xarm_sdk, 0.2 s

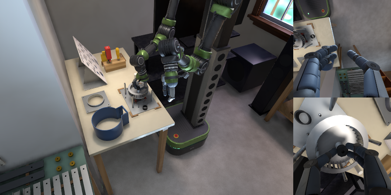R 479 5 915, 20 -21 -96, 69 -67 29, 21, tips 0 -20 145, 12 17 146, -12 18 146. L 483 421 1209, 0 0 -100, 23 97 0, 25, tips 0 22 146, 12 -20 147, -12 -20 147. Base. Camera 852 984 1867, -29 -64 -71, -91 40 1
right.set_servo_cartesian([479.1, 4.5, 914.8, 163.3, 0.4, 45.8])
right.set_gripper_position(139)
right.move_thumb(0.0, -20.4, 144.6)
right.move_index(11.5, 16.8, 146.2)
right.move_middle(-11.5, 17.9, 145.7)
left.set_servo_cartesian([483.2, 421.3, 1209.4, -179.9, 0.1, 166.7])
left.set_gripper_position(168)
left.move_thumb(0.0, 21.7, 146.0)
left.move_index(11.5, -20.2, 146.9)
left.move_middle(-11.5, -20.4, 146.6)
base.move(0.0, 0.0, 0.0)

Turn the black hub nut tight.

right.set_servo_cartesian([479.6, 5.0, 915.4, 163.5, 0.0, 7.3])
right.set_gripper_position(39)
right.move_thumb(0.0, -9.7, 140.5)
right.move_index(11.5, 7.7, 143.1)
right.move_middle(-11.5, 9.7, 142.8)
left.set_servo_cartesian([483.1, 420.9, 1209.5, -180.0, 0.1, 166.7])
left.set_gripper_position(169)
left.move_thumb(0.0, 22.4, 145.8)
left.move_index(11.5, -20.1, 146.9)
left.move_middle(-11.5, -21.0, 146.6)
